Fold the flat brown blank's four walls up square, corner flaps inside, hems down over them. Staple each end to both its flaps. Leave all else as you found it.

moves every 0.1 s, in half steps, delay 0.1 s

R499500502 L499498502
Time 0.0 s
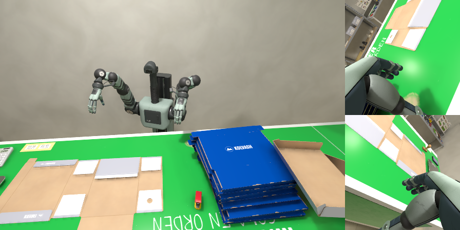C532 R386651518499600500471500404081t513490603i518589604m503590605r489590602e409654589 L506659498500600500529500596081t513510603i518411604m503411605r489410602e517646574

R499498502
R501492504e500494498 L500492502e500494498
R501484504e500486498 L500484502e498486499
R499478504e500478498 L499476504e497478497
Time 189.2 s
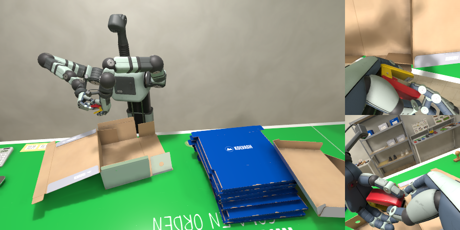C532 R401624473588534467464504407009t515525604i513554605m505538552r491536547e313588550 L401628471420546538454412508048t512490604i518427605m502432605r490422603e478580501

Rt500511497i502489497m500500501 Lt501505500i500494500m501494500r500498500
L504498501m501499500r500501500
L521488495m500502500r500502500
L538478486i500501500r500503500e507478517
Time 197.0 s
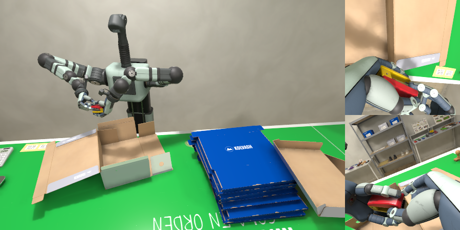C532 R401625473588533468464505407012t512523605i512558606m505538553r491536547e313588550 L400628471406521526485404523032t513484604i517440605m503439605r490442602e502594498

Rt501495500i501503500 Lt501496499
Rt501492500i501508500m500499504r500499504 Lt501497499i501500500
Rt500491500i501510500m500500505 Lt500498500
Rm500500505r500499504 Lt500499500m500501500
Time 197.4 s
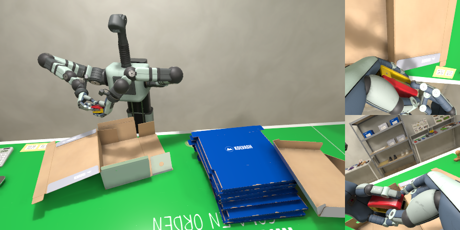C532 R401624473588533467464505407021t513517605i513563606m505537555r491535549e313588550 L400628471406521526484404523033t513484604i518439605m503438605r490443602e502594498

Ri500501500m500500505r500499504 Li499501500m500500499
Ri499498500m500499504r500499504 Lm500500499
R487494508m500499503 Lt500495500i499503500m500501500
R458484517m500500502 Lt501490499i500506499m500503500
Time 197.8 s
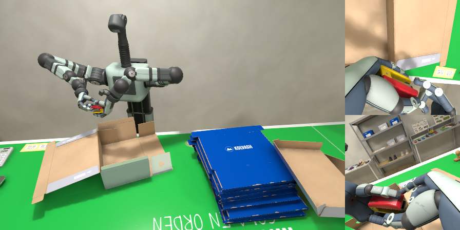C532 R401624473588533467464505407026t513513605i513567605m505537561r491534554e313588550 L400628471406521526484404523035t513485604i517438605m503437605r490443602e502594498

R435474527 L501498504m500504500
R428472532r500500501 Lt501490498i500507499m500505499r500501500
R443478525 Li500507499m500505499r500502500
R476490512 Lt500491498
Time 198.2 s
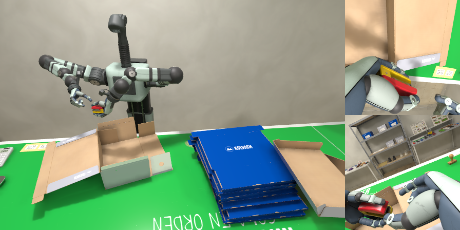C532 R387619478589533467464505407026t512513605i512566605m505537562r491534555e303597567 L400628471406521526484404523029t513481604i518440605m503440605r490444602e502594498

R498496500
hold
hold
hold
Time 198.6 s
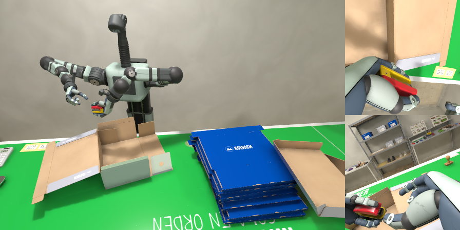C532 R385619479589533467464505407026t512513605i512566605m505537562r491534556e303597567 L400628470406521526485404523029t513482604i518441605m503440605r490445602e502594498

hold
R499498504 L501496504
L501496504
hold
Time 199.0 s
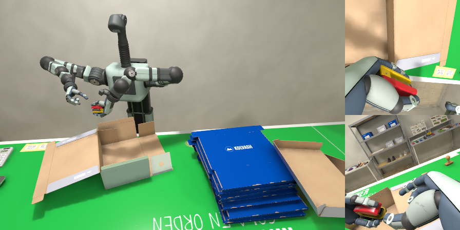C532 R385618479589533467464505407026t512513605i512566605m505537562r491534556e303597567 L400628471406521526484404523029t513482604i518441605m503440605r490445602e502594498

hold
hold
B499503498
B496515491
B491530481
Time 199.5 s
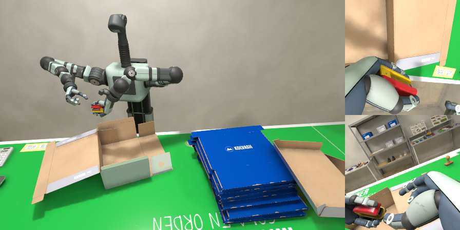C532 R385619479588533467464505407026t512513605i512566605m505537562r491534556e303598568 L400628471406521526484404523029t513482604i518441605m503440605r490445602e502594498

B488541473
R520494506 B488545471
B489541474
B491530482
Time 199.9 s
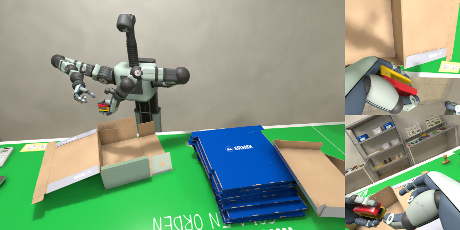C532 R395618484586534461457504410026t512513605i512566605m505537562r491534556e319597578 L409627475408521533487404524029t513482604i518441605m503440605r490445602e513594494

B496514492
hold
hold
hold
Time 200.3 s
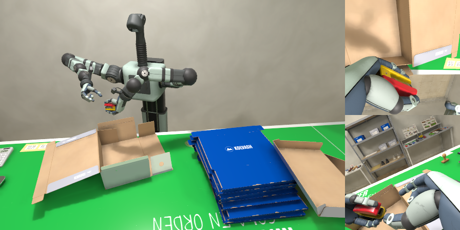C532 R400618486584534458454505411026t512513605i512566605m505537562r491534556e327598583 L414628476409521536487404524029t513482604i518441605m503440605r490445602e517594492

hold
hold
hold
hold
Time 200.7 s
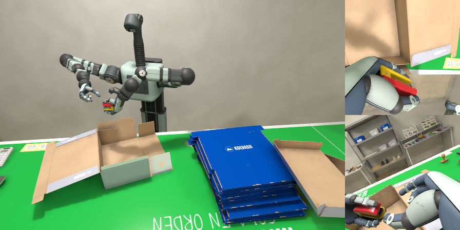C532 R400618486584533458454504411026t512513605i512566605m505537562r491534556e327598583 L414628476409521536487404524029t513482604i518441605m503440605r490445602e518594492

hold
hold
R527510509502494514500t500502500i500498500 L520508497486502495500
R554520514503490526500 L540516489472504489500
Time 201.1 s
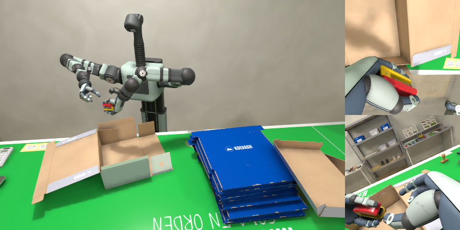C532 R399619486585533458454505411026t512513605i512566605m505537562r491534556e327598583 L413628476409521536487404524029t513482604i518441605m503440605r490445602e517594492

R566524515504488530500t501507499i501493499m500500499r500500498 L548518485467504486500
R566528513505486532500t500501500i500499500m500499500r500499500 L546518485467504486500
R562528514502486531500m500500501 L542518486469506486500
R560528515502486529500t500498500i500502500m500500501r500500501 L539520485471506485500
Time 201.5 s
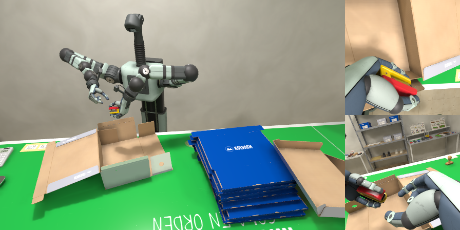C532 R411625489578552467462498408020t513517604i513562605m505536562r491534555e333586575 L422632473413537532480414546029t513482604i518441605m503440605r490445602e522590495

R560528515504484528500 L538520487471506483500
R562528516504482528500 L540518487470508481500
R565528517502480529500 L540518487472508481500
R567530517502480529500 L538518487472508483500
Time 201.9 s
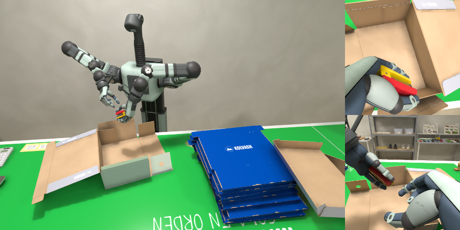C532 R423632492568569477474493404022t513515604i513563605m505536563r491534556e346574565 L431637469421555527473429566029t513482604i518441605m503440605r490445602e525588498

R566532515503480526500 L538518487472510481500
R566532515502480524500 L538518487474510480500
R565532517503478524500 L536520488474510480500
R565532517502476524500e569490458 L534520489473510478500
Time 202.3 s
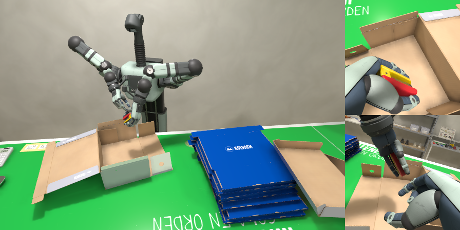C532 R437640495555583488491491401022t513515604i513563605m505536563r491534556e363565555 L440642465431570519470449580029t513482604i518441605m503440605r490445602e527586501

R565532517502476522500e567496459 L536518488475510478500
R565532517501476520500e570498462 L534518489477510477500
R567534519503474520500e572502466 L534518489477512475500e501504498
R567534519503474520500e570508468 L534518489477512475500e501506498
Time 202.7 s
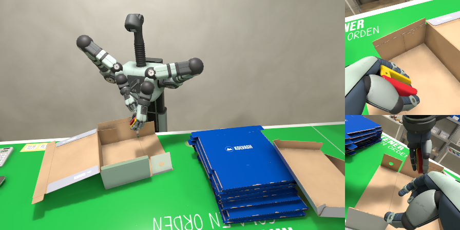C532 R451648498540591498511493401022t513515604i513563605m505536563r491534556e379563547 L448647461445583510471470591029t513482604i518441605m503440605r490445602e528584502

R567534519503472520500 L534520489477512477500
R563532518502474516500 L534520489479512475500
R537520513500484508500 L534520489479512475500
L532518489479512475500
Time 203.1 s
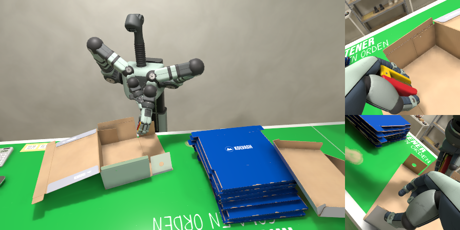C532 R465656502526596508531499405022t513515604i513563605m505536563r491534556e395566540 L457652457462592499477491597029t513482604i518441605m503440605r490445602e529585502

R497498503500500500500 L530518490480512474500
L530518490482512472500
L532520489482512472500
L534522489482512472500
